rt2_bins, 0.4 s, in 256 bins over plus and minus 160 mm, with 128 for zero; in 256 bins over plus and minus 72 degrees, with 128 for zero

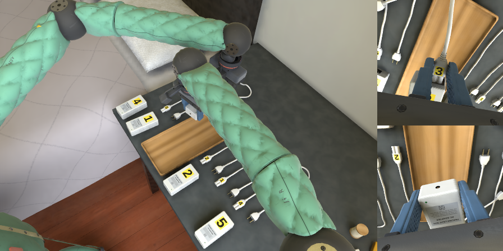R 737 38 162, 8 1 -100, -8 100 0, 50. L 859 37 170, -5 6 -100, 9 -99 -7, 19. Camera 375 -360 859, 37 43 -82, 76 -65 0

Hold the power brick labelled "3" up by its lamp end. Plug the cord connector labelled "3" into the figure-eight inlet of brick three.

0 128 128 128 128 128 128 163 118 127 127 128 130 128 255
